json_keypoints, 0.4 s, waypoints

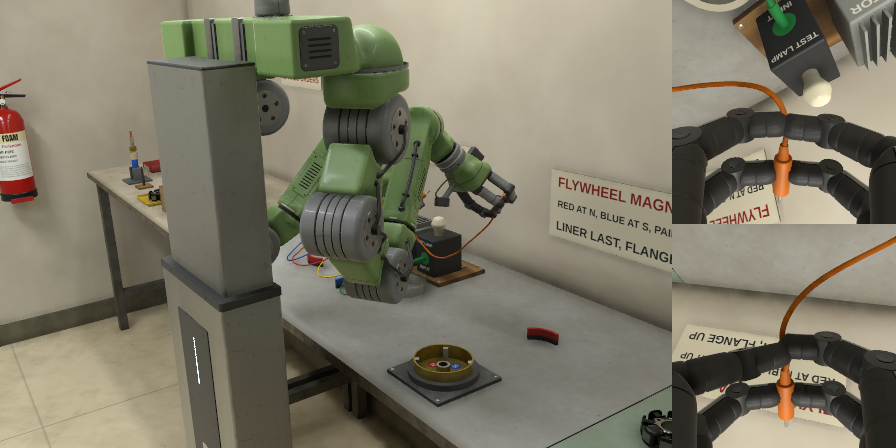R 449 -136 253, 64 -22 -73, 8 97 -21, 0, tips 15 -2 128, 18 5 132, -18 11 130, -18 -10 130. L 448 134 203, 67 -15 -73, 49 83 28, 0, tips 18 5 128, 18 -4 129, -18 -11 128, -18 10 128. Base. Camera -558 -1113 673, 51 81 -30, 84 -54 -5
{"right": {"points": [371.4, -109.8, 341.0, 447.9, -145.6, 255.1, 449.6, -126.2, 250.9], "thumb": [14.7, -2.2, 128.0], "index": [18.4, 4.6, 131.8], "middle": [-18.4, 10.8, 129.6], "ring": [-18.4, -9.5, 129.5]}, "left": {"points": [367.6, 152.4, 290.9, 452.5, 142.6, 206.0, 442.7, 126.0, 200.4], "thumb": [17.5, 4.7, 128.3], "index": [18.4, -4.1, 129.2], "middle": [-18.4, -11.0, 128.0], "ring": [-18.4, 9.5, 128.1]}, "base": [0.0, 0.0, 0.000]}

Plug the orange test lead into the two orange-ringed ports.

{"right": {"points": [371.0, -108.9, 341.1, 447.5, -145.0, 255.4, 449.2, -125.4, 251.1], "thumb": [18.9, 20.7, 106.1], "index": [18.4, -34.0, 89.4], "middle": [-18.4, -27.2, 94.4], "ring": [-18.4, 27.4, 94.9]}, "left": {"points": [367.3, 153.3, 290.9, 452.2, 143.3, 206.1, 442.4, 126.8, 200.6], "thumb": [18.2, -17.5, 108.5], "index": [18.4, 29.4, 93.8], "middle": [-18.4, 23.1, 97.9], "ring": [-18.4, -25.1, 96.3]}, "base": [-14.5, 95.5, 0.040]}
